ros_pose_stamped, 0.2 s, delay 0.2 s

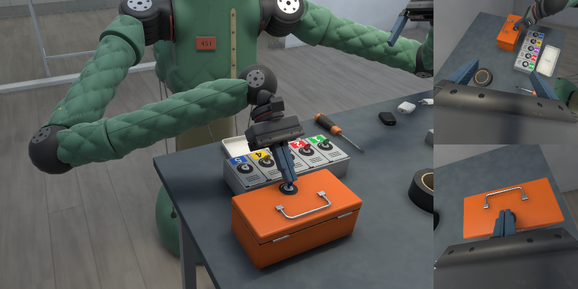R 782 8 126, 74 15 -66, 20 -98 0, 1. L 621 356 332, 45 -62 -65, -88 -41 -23, 110. Camera 1327 -270 606, -81 18 -56, 22 98 1
right_pose: {position: {x: 0.7822, y: 0.0080, z: 0.1263}, orientation: {x: -0.907, y: -0.091, z: -0.409, w: 0.040}}
right_gripper: {position: 0.0007}
left_pose: {position: {x: 0.6207, y: 0.3556, z: 0.3320}, orientation: {x: 0.738, y: -0.529, z: 0.399, w: 0.131}}
left_gripper: {position: 0.1100}

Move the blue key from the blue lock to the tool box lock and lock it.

right_pose: {position: {x: 0.7823, y: 0.0081, z: 0.1162}, orientation: {x: -0.907, y: -0.091, z: -0.409, w: 0.040}}
right_gripper: {position: 0.0000}
left_pose: {position: {x: 0.6207, y: 0.3557, z: 0.3320}, orientation: {x: 0.737, y: -0.529, z: 0.399, w: 0.131}}
